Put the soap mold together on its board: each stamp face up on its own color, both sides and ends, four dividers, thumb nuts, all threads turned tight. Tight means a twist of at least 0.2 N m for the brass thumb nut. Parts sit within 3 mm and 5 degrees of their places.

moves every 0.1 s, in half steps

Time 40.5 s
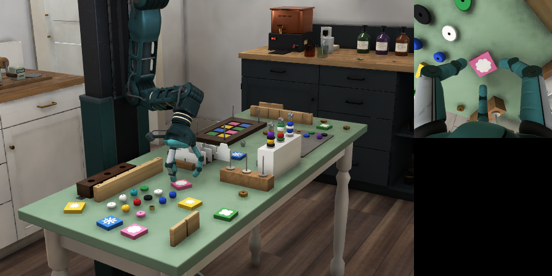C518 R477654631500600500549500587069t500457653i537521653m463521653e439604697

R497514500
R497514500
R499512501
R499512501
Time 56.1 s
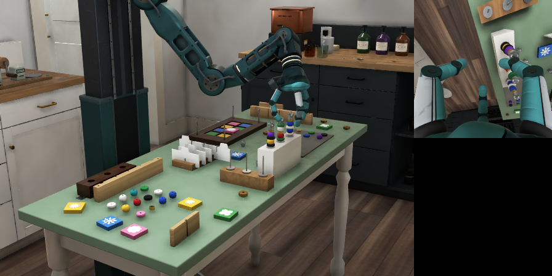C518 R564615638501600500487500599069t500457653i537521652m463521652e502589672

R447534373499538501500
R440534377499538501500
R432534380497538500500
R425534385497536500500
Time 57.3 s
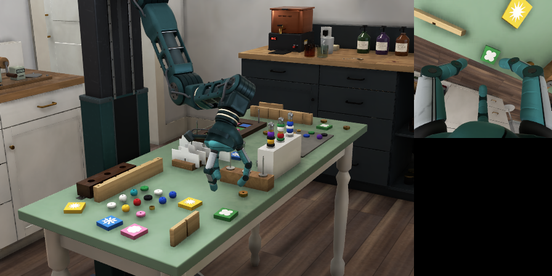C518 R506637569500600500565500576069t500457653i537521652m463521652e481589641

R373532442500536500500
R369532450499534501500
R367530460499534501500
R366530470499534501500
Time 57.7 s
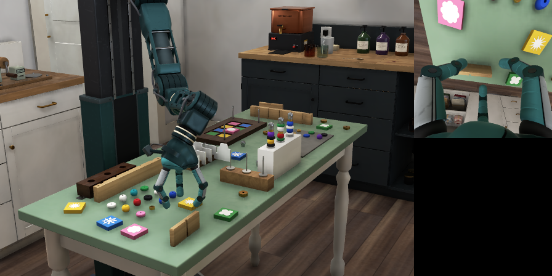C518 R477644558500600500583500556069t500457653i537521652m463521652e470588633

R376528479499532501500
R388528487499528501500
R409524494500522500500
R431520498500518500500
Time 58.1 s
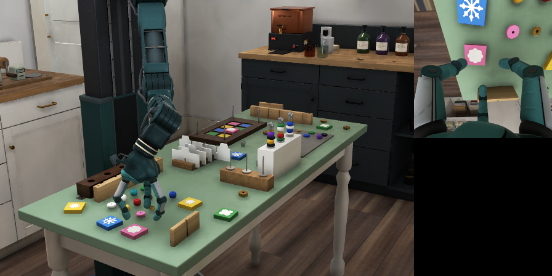C518 R455650555500600501592500539069t500457653i537521652m463521652e460586629

R453516500499512501500
R472514504499506501500
R487508505
hold
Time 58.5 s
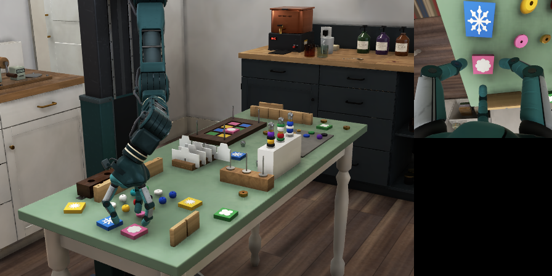C518 R450653554500600500594500535069t500457653i537521652m463521652e457586628

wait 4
R497498506
hold
R497498506
hold
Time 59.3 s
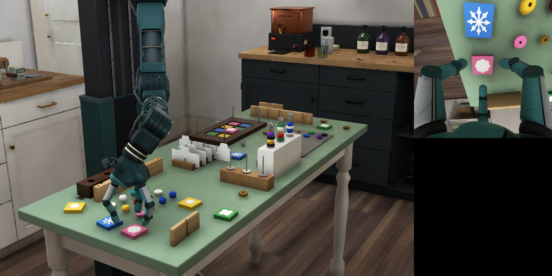C518 R450653555499600500594500535069t500457653i537521652m463521652e457586628

hold
R499510504
R499518504
R497524503
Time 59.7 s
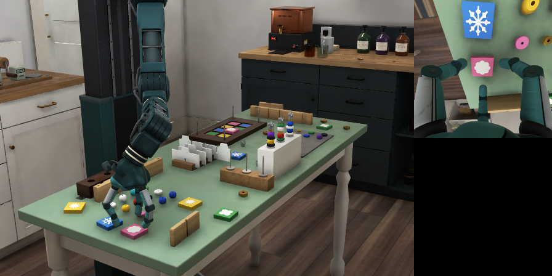C518 R450655555499600500594500535069t500457653i537521652m463521652e458586628

R497526503
R497524506
R497518506t500503500i498499500m502499500
R497512506t500509500i493496500m507496500
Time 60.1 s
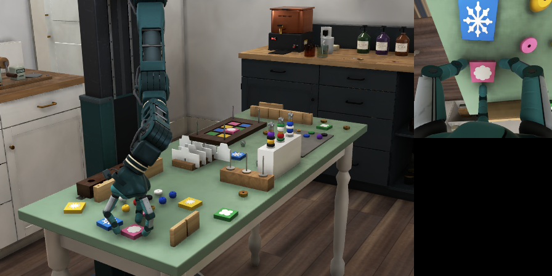C518 R450660555500600500594500535067t500459653i537521652m464521652e458584626

R497508506500502500500t500511500i490494500m510494500
Rt500502500i498499500m502499500
Rt500503499i495497499m504498499
Rt500507497i490494497m508496497
Rt500509497i489493497m510494497
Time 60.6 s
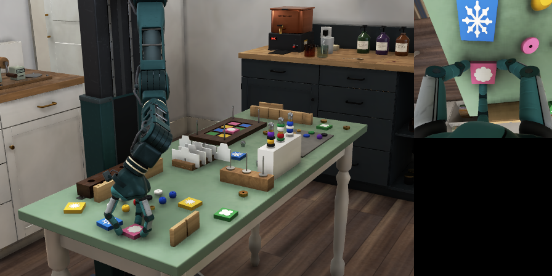C518 R450661555499600500594500534055t500465652i532519652m470518652e458583625

Rm509495497
hold
R499496507
R502482504500498500500
R510466504500496500500
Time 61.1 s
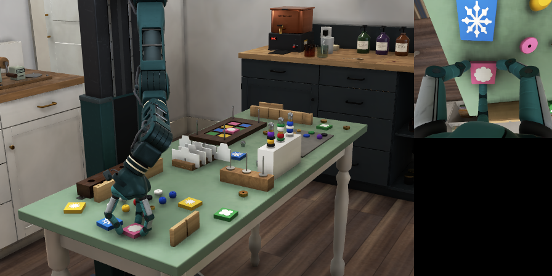C518 R450660555499600500594500535055t500465652i532519652m470517652e458584626

R538456503499488499500
R569450502499480499500
R601446504500472500500
R622446511501466499500
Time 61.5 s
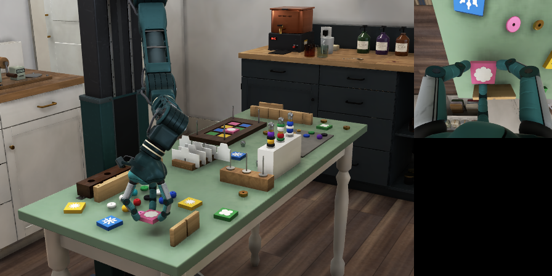C518 R461651554500600500590500545055t500465652i532519652m470517652e464586629

R632456521500462497500
R637470528500460497500
R635476537500460497500
R633474543500460497500i490493497
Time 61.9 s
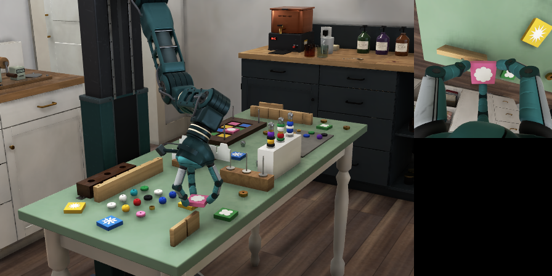C518 R491642559500600500573500568055t500465652i532519652m470517652e475587634

R632476553500460500500i490493497
R627476560500460500500i490493497
R622476569500460497500i490493497
R618476576501460496500i490492497
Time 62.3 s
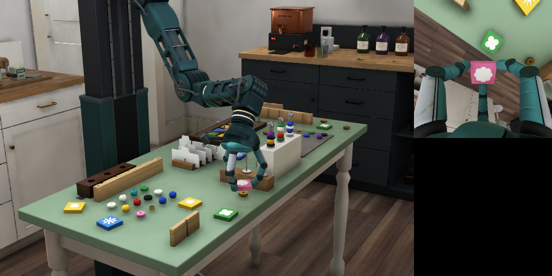C518 R523636572501600500545500589055t500465652i532519652m470517652e486586641

R613478585500460497500i490492497
R610476590500460497500i490492497m507496498
R603476598501460499500i490492497
R597476604501462499500i490492497
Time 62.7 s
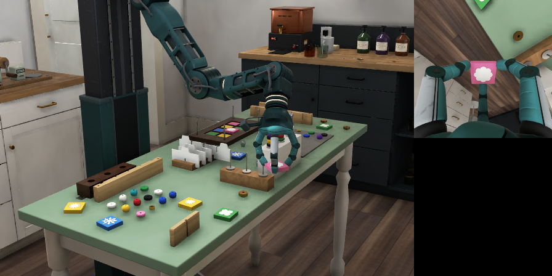C518 R548631592502600500516499599055t500465652i532519652m470517652e496586650

R589478609501462499500i490492497
R584476612501460499500i490492497
R575476618501460499500i490492497
R570476624503460497500i490492497
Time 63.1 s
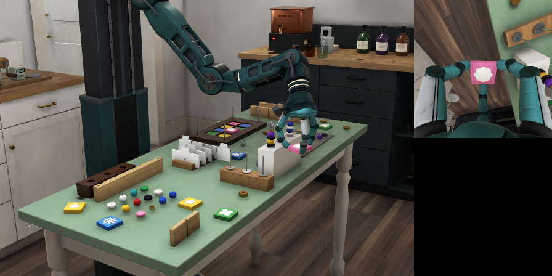C518 R567626616502600501486499599055t500465652i532519652m470517652e503585660

R563476629503462497500i490492497
R554476632501462499500i490492497
R546478635501460499500i490492497
R538478638501460499500i490492496
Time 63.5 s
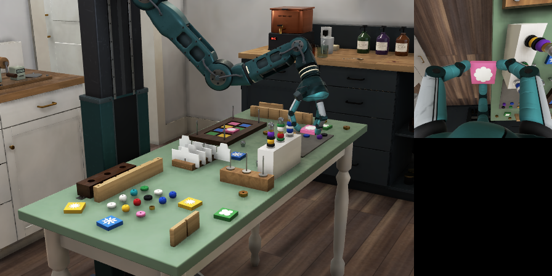C518 R579622641502600503461498592055t500465652i532519652m470517652e508584672

R529476641501462499500i490491496
R521478641501462499500i490491496
R514486643503462500500i491492497
R505496643503462500500i491492497
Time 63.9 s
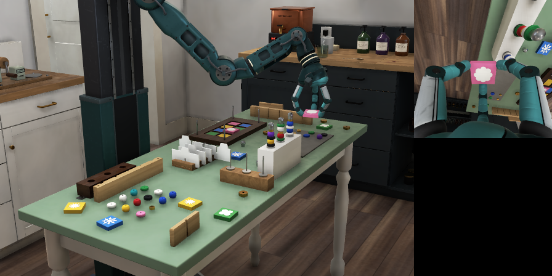C518 R586617676501600504433498574055t500465652i532518652m470517652e510583686

R497514643503460500500i491491497
R488528643501460499500i491491497
R480532641501462499500i491491497
R471534638503462500500i491491497
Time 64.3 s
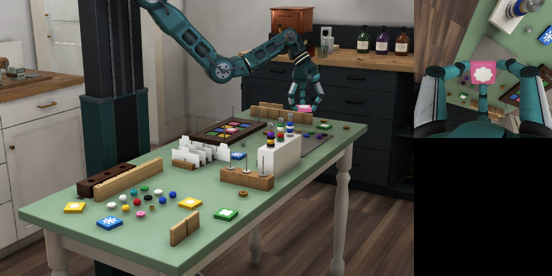C518 R584621707500600505414497551055t500465652i532518652m470517652e506584698

R461534637503462500500i491491497
R454534636503462500500i491491497
R447532632503464500500i491491497
R441532629500464500500i491491496
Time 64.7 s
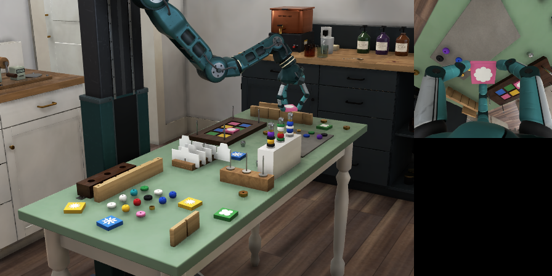C518 R577628733498600506404497528055t500465652i532518652m470517652e500586709

R433532626500462500500i491491496
R427532621503462500500i491491496
R420534617503462500500i491491497
R412534613501462501500i491491497m506497498
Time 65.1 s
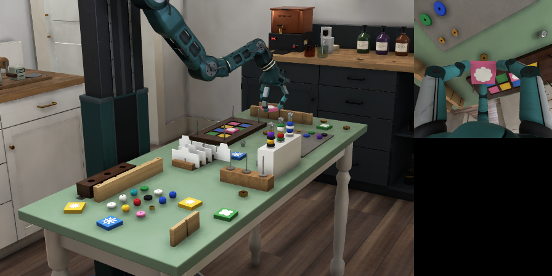C518 R560635763496600505400497496055t500465652i532518651m470517652e492587718

R407534607501462501500i491491497
R402534600503464500500i491491497
R407540586501468501500i491491497
R417546570501472501500i491491497
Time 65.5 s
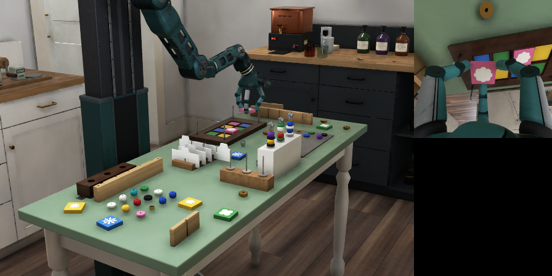C518 R539643785494600504405496469055t500465652i532518651m470517652e484587726

R433546553501478501500i491491497
R450538538501484501500i491491497
R472522521i491490497
Ri491490497
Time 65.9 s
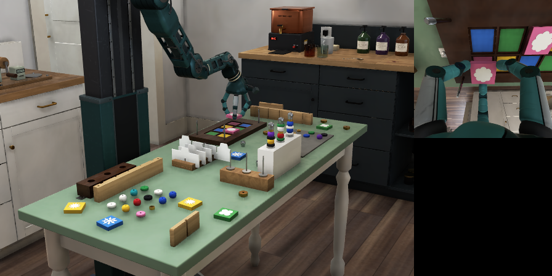C518 R528651793493600504410495458055t500465652i532518651m470517652e480587729

Ri491490497
Ri491490497
Ri491490497
Ri491490497
R499504501i491490497
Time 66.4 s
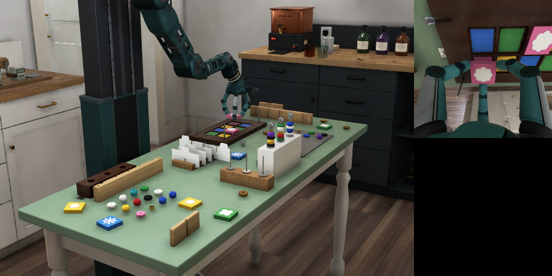C518 R528651793493600504409495458055t500465652i532518651m470517652e480587729

Ri491490497
Ri491490497m506497499
Ri491490497
Ri491490497
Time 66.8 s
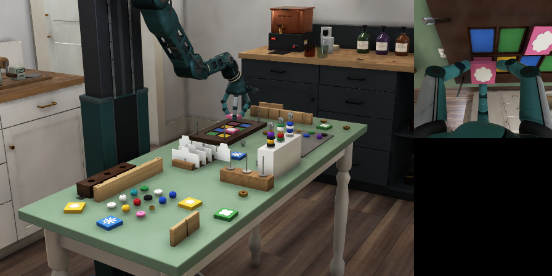C518 R528651793493600504409495458055t500465652i532518651m470518652e480587729

Ri491490497
R497508503500498500500i491490497
R493516507i491490497
R492516506500498500500i491490497
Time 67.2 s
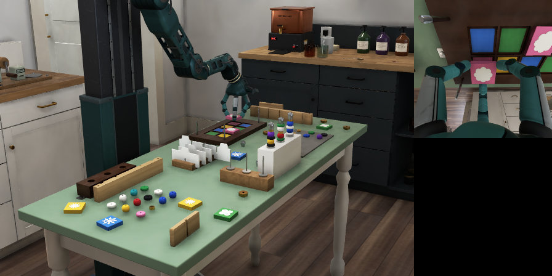C518 R528653793493600504410495457055t500465652i532518651m470518652e480587729

Ri491490497
R497504503i491490497
Ri491490497
R499502501i491490497
Ri491490497
Ri491490497
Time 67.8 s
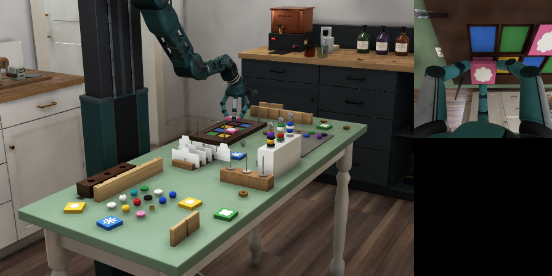C518 R527653794493600504410495457055t500465652i532518651m470518652e480587729

Ri491490497
Ri491490497
Ri491490497
Ri491490497
Ri491490497
R499506501501500499500i491489497
R500514503503498497500i491489497
R499518501i491489497
R499516501i491489497
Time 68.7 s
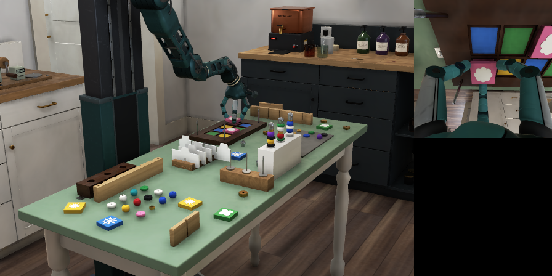C518 R527655794494600506410497456055t500465652i532518652m470518652e479587729

R499514501i491489497
R499510504i491489497
R497506503i491489497
Ri492490497m505497498
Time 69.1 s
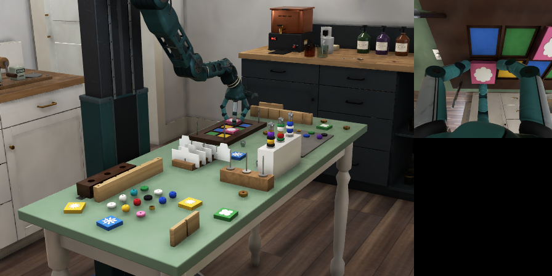C518 R527657794494600505410497456055t500465652i532518652m470518652e480587729

R499506501i492490497
Ri492490497
Ri492490498
Ri492490497
Ri492490497
Rt500508498i492490497
Ri492490497
Rt500504499i496495499m503498500
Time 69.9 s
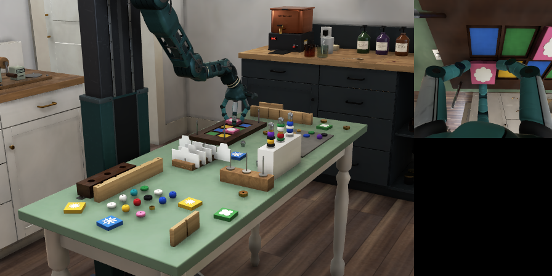C518 R527657794494600505410497456055t500465652i532518651m470518652e480587729

R499504501t500500499i500500501m501500500
Rt500499500i501500500m499500500
Rt500499500i501501500m499501500
Rt500499500i502501500m498501500
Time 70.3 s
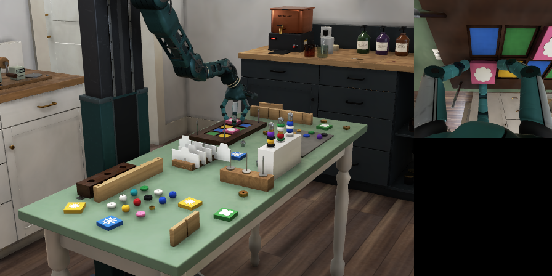C518 R527657794494600505410497456058t500463652i533519651m468518652e480587729

Rt500499500
hold
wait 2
Ri502501501
R497502503497500497500
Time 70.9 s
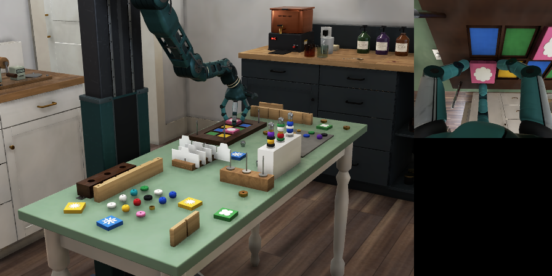C518 R527657794494600505410497456060t500462652i533519651m467519652e480587729

R497498503493500490500i503501501
R497496503491502486500i502501500
R496494504490502485500t500499500i499500500m499501500
R497494503490500488500
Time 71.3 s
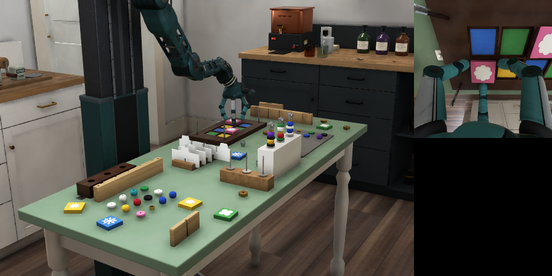C518 R527656794504600498410503456062t500461652i535520652m467519652e477586731

R501496501491500489500
R504500498493500490500t500499500
R506502497496500493500
R504502498498500496500i501500500
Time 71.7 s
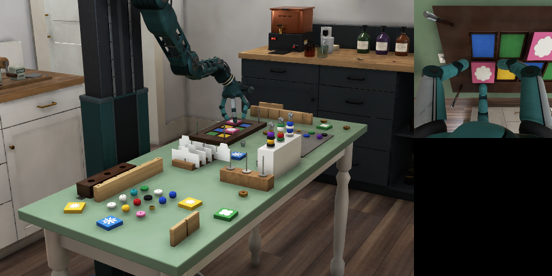C518 R529655793510599494410506456062t500460652i534520652m466520652e476585733

R503502500499500499500
R499502501
R496498504503500506500
R492492506506500508500
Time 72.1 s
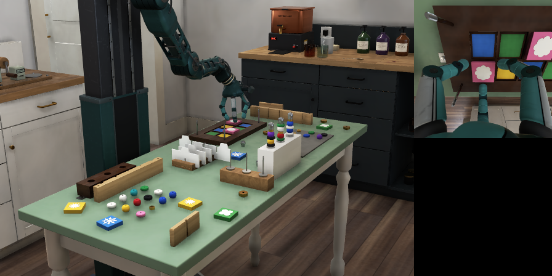C518 R528654793508600495410505456063t500460652i534520652m466520652e477586732

R493486504507500510500
R494486506506500508500
hold
hold
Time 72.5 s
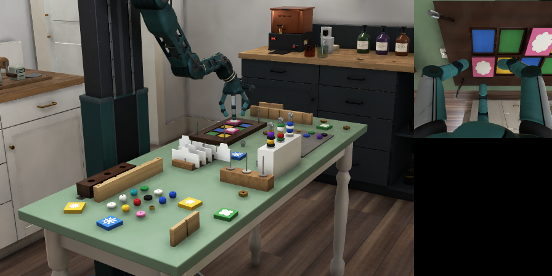C518 R527651794503600498410502456063t500460652i534520652m466520652e477586731

hold
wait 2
R507494493500504500500t500497500i503502500m497502500
R519484483500508500500
R533476468500512500500
